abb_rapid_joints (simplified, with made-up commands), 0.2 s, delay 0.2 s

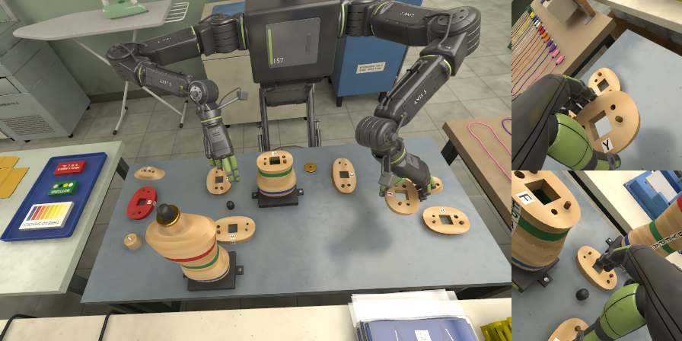R joints 97 70 -103 132 57 -61 57, 419 -224 144, 0 -1 -100, 97 26 -1, 96, tips 16 -13 123, 24 106 124, 6 107 125, -10 40 66, -21 39 60. L joints 104 24 -118 80 79 -95 131, 562 230 139, -1 0 -100, -21 -98 0, 73, tips 16 -5 125, 21 -93 126, 3 -93 125, -12 -90 122, -27 -91 108. Torso joints 365. Base. Camera 917 -83 738, -62 -8 -78, 1 99 -11
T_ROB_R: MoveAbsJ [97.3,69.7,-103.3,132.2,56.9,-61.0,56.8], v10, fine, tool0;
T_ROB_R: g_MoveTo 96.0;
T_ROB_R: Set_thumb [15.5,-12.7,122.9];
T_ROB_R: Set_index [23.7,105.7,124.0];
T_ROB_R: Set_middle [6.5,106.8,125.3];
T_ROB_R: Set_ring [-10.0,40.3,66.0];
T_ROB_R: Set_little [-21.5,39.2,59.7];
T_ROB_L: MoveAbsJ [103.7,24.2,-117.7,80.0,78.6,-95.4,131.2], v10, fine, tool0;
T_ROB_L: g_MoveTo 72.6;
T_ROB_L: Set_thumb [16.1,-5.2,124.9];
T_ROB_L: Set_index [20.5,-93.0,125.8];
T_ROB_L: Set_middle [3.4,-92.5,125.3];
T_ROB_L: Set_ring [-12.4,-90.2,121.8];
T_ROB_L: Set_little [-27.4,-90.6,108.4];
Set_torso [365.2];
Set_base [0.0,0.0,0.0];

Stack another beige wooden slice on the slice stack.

T_ROB_R: MoveAbsJ [97.3,69.7,-103.2,132.1,56.9,-61.0,56.8], v10, fine, tool0;
T_ROB_R: Set_thumb [15.4,-13.4,122.6];
T_ROB_R: Set_index [23.8,106.7,123.7];
T_ROB_R: Set_middle [6.8,107.3,125.5];
T_ROB_R: Set_ring [-10.0,40.3,66.1];
T_ROB_R: Set_little [-21.3,39.3,59.8];
T_ROB_L: MoveAbsJ [114.1,26.1,-114.8,93.5,78.4,-93.5,118.5], v300, fine, tool0;
T_ROB_L: g_MoveTo 57.6;
T_ROB_L: Set_thumb [16.8,-39.1,121.0];
T_ROB_L: Set_index [20.0,-75.0,126.1];
T_ROB_L: Set_middle [4.2,-79.7,124.4];
T_ROB_L: Set_ring [-12.1,-85.4,121.9];
Set_base [0.0,-0.1,0.0];
